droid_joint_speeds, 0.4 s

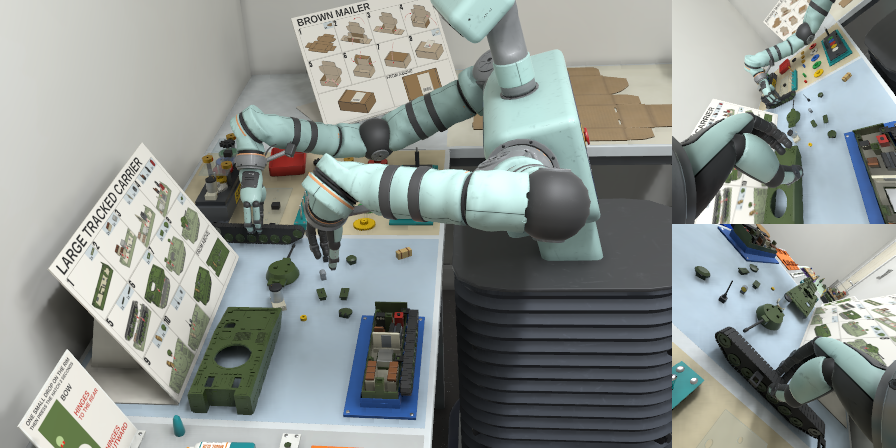R joints 74 14 -18 65 100 -112 -13, 604 0 42, 0 0 -100, 0 100 0, 10, tips 13 28 104, 17 50 105, 3 50 105. L joints 79 127 -60 122 161 -68 -29, 391 351 202, 0 0 -100, -53 85 0, 26, tips 12 -20 104, 18 -59 106, 4 -59 105. Torso joints 149. Base. Camera 160 1417 919, 17 -84 -52, -99 -14 -9

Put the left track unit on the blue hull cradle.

[0.04, 0.02, 0.00, 0.02, 0.05, -0.04, 0.06, 1.00, 0.000, 0.000, 0.000, 0.000, 0.000, 0.000, 0.000, -0.003, 0.001, 0.00, 0.00, 0.00, 0.00, 0.00, 0.00, 0.00, 0.68, 0.000, 0.000, 0.000, 0.000, 0.000, 0.000, 0.000, 0.000, 0.000, 0.000, 0.000, 0.000, 0.000]
